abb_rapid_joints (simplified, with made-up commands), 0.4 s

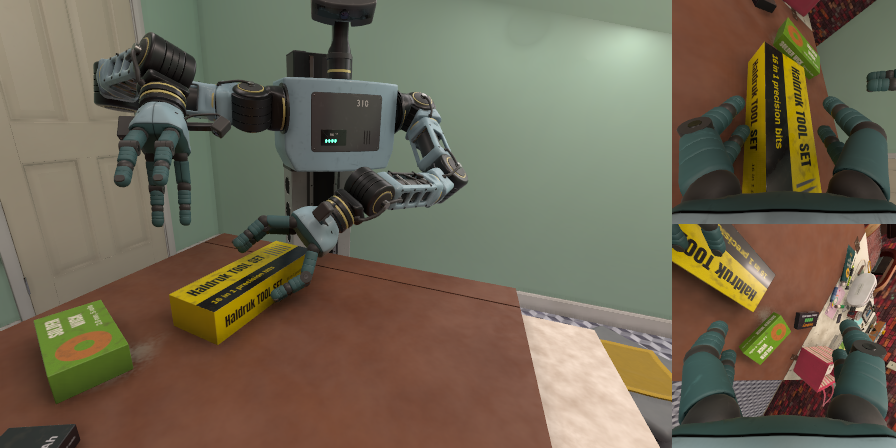R joints 67 105 -59 130 77 -62 40, 452 -416 177, 61 -9 -79, 78 -11 61, 112, tips 19 -66 131, 19 66 131, -19 66 131, -19 -66 131. L joints 53 -7 -70 70 70 -37 113, 453 -291 59, 11 -88 -47, -61 -43 66, 81, tips 19 48 131, 19 -49 131, -19 -49 131, -19 49 131. Torso joints 582. Camera 914 -361 282, -88 37 -31, 38 93 2
T_ROB_R: MoveAbsJ [66.6,105.0,-58.6,130.0,76.6,-62.5,40.0], v10, fine, tool0;
T_ROB_R: g_MoveTo 111.7;
T_ROB_R: Set_thumb [18.5,-66.3,130.9];
T_ROB_R: Set_index [18.6,66.0,131.2];
T_ROB_R: Set_middle [-18.6,66.0,131.2];
T_ROB_R: Set_ring [-18.6,-66.0,131.1];
T_ROB_L: MoveAbsJ [53.2,-6.9,-69.9,69.8,70.0,-37.4,112.6], v10, fine, tool0;
T_ROB_L: g_MoveTo 80.8;
T_ROB_L: Set_thumb [18.6,48.4,131.4];
T_ROB_L: Set_index [18.6,-48.5,131.2];
T_ROB_L: Set_middle [-18.6,-48.5,131.2];
T_ROB_L: Set_ring [-18.6,48.5,131.2];
Set_torso [582.0];

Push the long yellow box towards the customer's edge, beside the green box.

T_ROB_R: MoveAbsJ [66.6,105.1,-58.7,130.0,76.7,-62.4,39.9], v10, fine, tool0;
T_ROB_R: g_MoveTo 111.5;
T_ROB_R: Set_index [18.6,65.9,131.2];
T_ROB_R: Set_middle [-18.6,65.9,131.2];
T_ROB_R: Set_ring [-18.6,-66.1,131.0];
T_ROB_L: MoveAbsJ [53.0,-10.2,-73.6,71.2,60.9,-35.8,124.0], v80, fine, tool0;
T_ROB_L: g_MoveTo 81.2;
T_ROB_L: Set_thumb [18.6,48.6,131.4];
T_ROB_L: Set_index [18.6,-48.7,131.4];
T_ROB_L: Set_middle [-18.6,-48.8,131.2];
T_ROB_L: Set_ring [-18.6,48.7,131.4];
